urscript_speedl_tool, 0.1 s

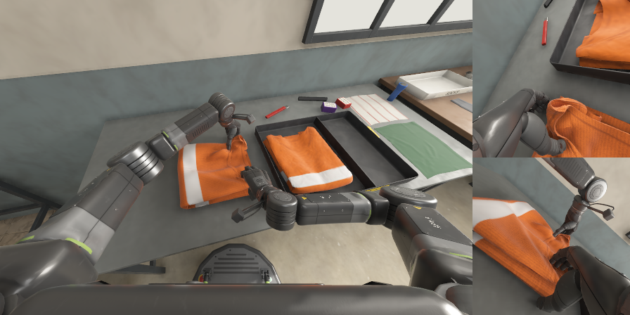R 44 535 269, -9 96 26, -30 -28 91, 70, tips 15 5 125, 21 89 125, 4 90 126, -12 90 122, -28 90 109. L -18 533 487, -10 96 -26, -36 -28 -89, 70, tips 15 -4 124, 21 -89 125, 4 -89 125, -13 -90 122, -28 -91 108. Base. Head 0 50. Camera 562, 0 80 60, 100 0 0

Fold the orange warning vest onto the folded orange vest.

speedl(in_tool([0.000, 0.008, -0.003, -0.16, -0.04, -0.01]), a=5) # right
rq_move(88) # right
set_thumb([-0.001, 0.029, 0.007]) # right
set_index([0.000, -0.029, 0.000]) # right
set_middle([0.000, -0.020, 0.004]) # right
set_ring([0.000, -0.020, 0.000]) # right
set_little([0.000, -0.020, 0.000]) # right
speedl(in_tool([0.001, 0.005, -0.002, -0.11, 0.02, 0.00]), a=5) # left
rq_move(93) # left
set_thumb([0.000, 0.000, 0.000]) # left
set_index([0.000, 0.020, 0.000]) # left
set_middle([0.000, 0.020, 0.000]) # left
set_ring([0.000, 0.030, 0.000]) # left
set_little([0.000, 0.020, 0.000]) # left
set_base([0.000, 0.000, 0.00])
set_head([0.00, 0.00])
